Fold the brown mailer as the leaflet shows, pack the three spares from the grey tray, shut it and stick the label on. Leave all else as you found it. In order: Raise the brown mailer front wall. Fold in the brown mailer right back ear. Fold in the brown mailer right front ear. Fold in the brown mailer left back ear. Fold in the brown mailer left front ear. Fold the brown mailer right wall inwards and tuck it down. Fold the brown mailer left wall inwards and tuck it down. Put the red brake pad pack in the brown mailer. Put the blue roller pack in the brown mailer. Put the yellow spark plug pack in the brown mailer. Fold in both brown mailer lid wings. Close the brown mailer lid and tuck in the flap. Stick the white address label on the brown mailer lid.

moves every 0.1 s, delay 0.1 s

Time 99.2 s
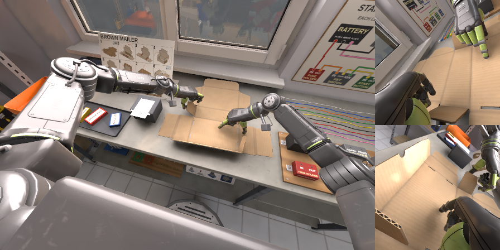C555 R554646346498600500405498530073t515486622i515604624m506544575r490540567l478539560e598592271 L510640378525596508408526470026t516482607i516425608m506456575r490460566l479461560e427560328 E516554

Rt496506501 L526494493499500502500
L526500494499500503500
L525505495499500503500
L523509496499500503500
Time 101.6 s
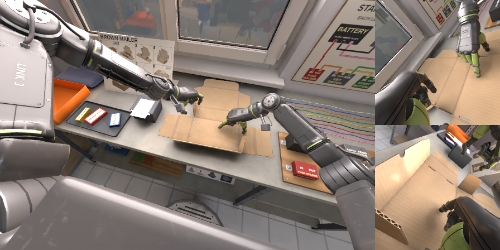C555 R554646346499600500405499530072t515487622i515604624m506544575r490540567l478539560e598591271 L505624357515598509420517443042t516492618i515415618m506456575r490460566l479461560e424529324 E516554

L477505455498483502500t499500500e466525492
L477507454499483501500e466539491
L478509454500483501500e470545492
L482517465502485500500e482548495
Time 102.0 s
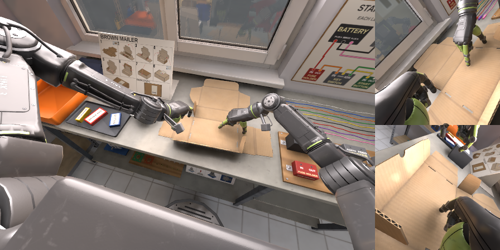C555 R554646346499600500405499530072t515487622i515604624m506544575r490540567l478539560e598591271 L494626338510599510437514424042t515492618i515415618m506456575r490460566l479461560e410539320 E516554

L490534481504488498500e494556497
L499542497505492497500e500557496
L505537509505495498500e505542498
L506526511503497499500e509523501
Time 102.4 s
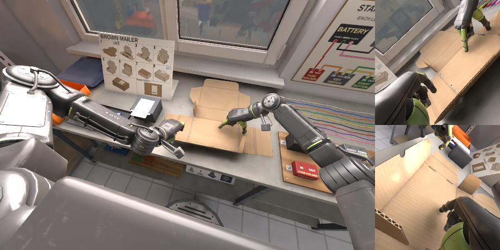C555 R554646346499600500405499530072t515487622i515604624m506544575r490540567l478539560e598592271 L490638328510598517452520414042t515492618i515415618m506456575r490460566l479461560e406562318 E516554

L504512506
L502502502
hold
hold
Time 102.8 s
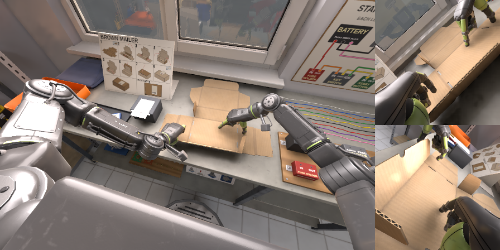C555 R554647346499600500405499530072t515487622i515604624m506544575r490540567l478539560e598592271 L491645331511597520455522414042t515492618i515415618m506456575r490460566l479461560e408569319 E516554

hold
hold
L500500500
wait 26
L500495511500501500500
L500491521500502500500
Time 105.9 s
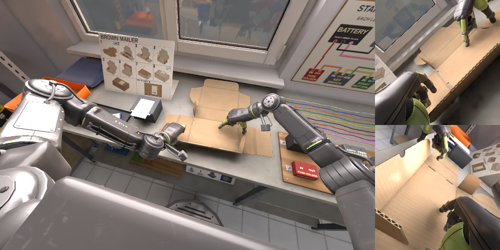C555 R554647346499600500405499530072t515487622i515604624m506544575r490540567l478539560e598592271 L491645332511597520454522414042t515492618i515415618m506456575r490460566l479461560e408569319 E516554

Rt498506501 L504490523500504500500
L509490522499505501500e503485505
L513490520498505501500e510485508
L517490517498504501500e512487509
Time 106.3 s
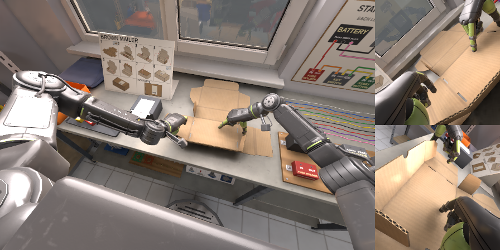C555 R554647346499600500405499530072t515487622i515604624m506544575r490540567l478539560e598592271 L493641342511598518449522417042t515493618i515415618m506456575r490460566l479461560e408563319 E516554

L521491513498504501500t500499499e516490510
L524492509498505501500e521491511
L526495504497505502500e525491512
L527497499496504503500t501499500
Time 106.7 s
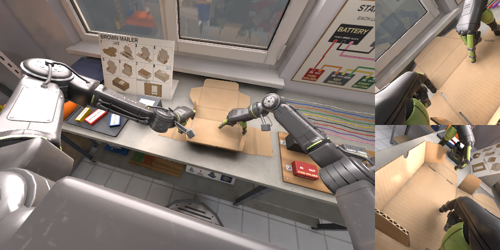C555 R554646346499600500405499530072t515487622i515604624m506544575r490540567l478539560e598592271 L503637346511598514443518420042t514492617i515415618m506456575r490460566l479461560e415558324 E516554

L527500495495504503500t501499500
L525502492495505503500
L522505489496505503500
L518507487496504503500e524498506
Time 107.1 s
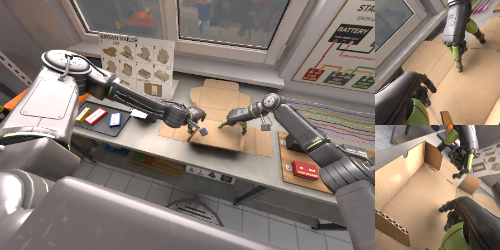C555 R554647346499600500405499530072t515487622i515604624m506544575r490540567l478539560e598592271 L513638343507600507437510423041t514492617i515415618m506456575r490460566l479461560e426555328 E516554

L514508486496504503500
L511508486497504503500
L508509486497503503500t502500500
L505508488498502502500
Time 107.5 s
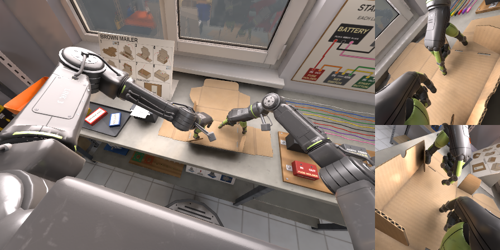C555 R554646346499600500405499530072t515487622i515604624m506544575r490540567l478539560e598591271 L519641337502600502432503427041t514491617i515415618m506456575r490460566l479461560e434555330 E516554

L503505492499501501500
hold
L497495507501498499500
L491489517503496497500
